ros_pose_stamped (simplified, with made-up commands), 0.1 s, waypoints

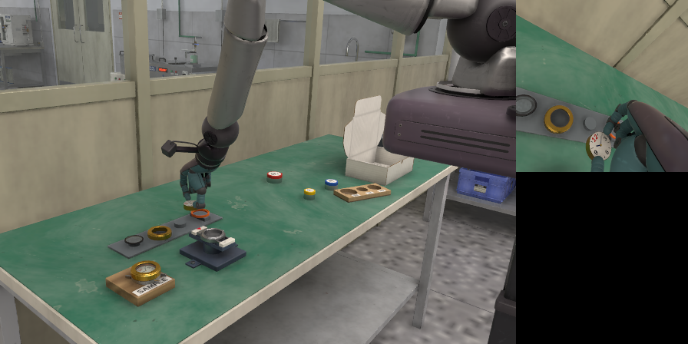R 617 89 886, 0 1 -100, 93 -37 0, 20, tips 17 22 107, 17 70 108, 6 45 63, -10 43 56, -22 41 51. Base. Camera -116 792 1303, 58 -75 -31, -78 -62 4
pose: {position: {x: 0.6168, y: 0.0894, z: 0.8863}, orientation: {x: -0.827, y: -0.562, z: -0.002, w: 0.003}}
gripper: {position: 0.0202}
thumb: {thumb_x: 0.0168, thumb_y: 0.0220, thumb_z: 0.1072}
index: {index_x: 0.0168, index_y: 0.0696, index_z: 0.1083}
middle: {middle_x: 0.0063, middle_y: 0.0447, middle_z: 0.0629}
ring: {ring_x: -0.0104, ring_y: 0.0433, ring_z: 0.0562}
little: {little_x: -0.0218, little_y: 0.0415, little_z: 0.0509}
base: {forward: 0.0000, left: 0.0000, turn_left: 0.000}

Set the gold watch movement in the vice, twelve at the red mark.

pose: {position: {x: 0.5778, y: 0.1003, z: 0.8942}, orientation: {x: -0.899, y: -0.438, z: 0.001, w: -0.002}}
gripper: {position: 0.0052}
thumb: {thumb_x: 0.0173, thumb_y: 0.0334, thumb_z: 0.1032}
index: {index_x: 0.0189, index_y: 0.0571, index_z: 0.1028}
middle: {middle_x: 0.0063, middle_y: 0.0447, middle_z: 0.0632}
ring: {ring_x: -0.0097, ring_y: 0.0422, ring_z: 0.0571}
little: {little_x: -0.0213, little_y: 0.0413, little_z: 0.0514}
base: {forward: 0.0001, left: 0.0002, turn_left: 0.000}
